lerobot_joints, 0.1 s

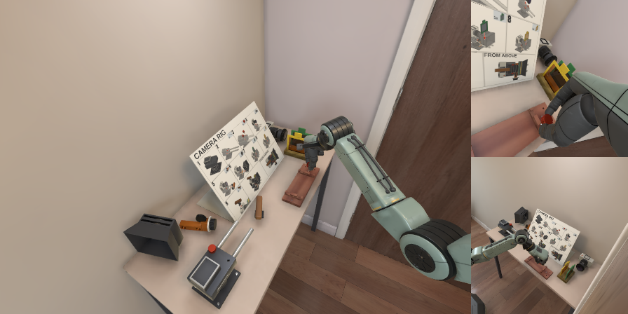R joints 6 35 80 -14 -81 21, 785 -105 103, 1 0 -100, 87 -49 1, 8, tips 19 38 148, 21 75 150, 8 54 76, -13 52 68. Torso joints 615. Base. Camera 311 420 704, 71 -31 -63, -47 -88 -10
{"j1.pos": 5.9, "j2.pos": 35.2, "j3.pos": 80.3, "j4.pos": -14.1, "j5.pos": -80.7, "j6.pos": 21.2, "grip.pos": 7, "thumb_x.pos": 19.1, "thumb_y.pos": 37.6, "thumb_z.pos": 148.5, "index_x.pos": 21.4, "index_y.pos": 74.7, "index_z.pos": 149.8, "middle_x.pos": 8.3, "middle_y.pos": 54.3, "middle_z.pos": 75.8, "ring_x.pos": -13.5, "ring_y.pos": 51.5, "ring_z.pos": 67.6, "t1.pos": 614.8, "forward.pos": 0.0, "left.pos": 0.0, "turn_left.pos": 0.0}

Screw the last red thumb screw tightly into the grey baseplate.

{"j1.pos": 4.0, "j2.pos": 32.3, "j3.pos": 87.7, "j4.pos": -7.6, "j5.pos": -83.9, "j6.pos": 11.2, "grip.pos": 0, "thumb_x.pos": 19.8, "thumb_y.pos": 48.5, "thumb_z.pos": 145.1, "index_x.pos": 22.9, "index_y.pos": 63.8, "index_z.pos": 146.8, "middle_x.pos": 8.3, "middle_y.pos": 53.5, "middle_z.pos": 76.4, "ring_x.pos": -13.4, "ring_y.pos": 50.7, "ring_z.pos": 68.1, "t1.pos": 614.8, "forward.pos": 0.1, "left.pos": 0.0, "turn_left.pos": 0.0}
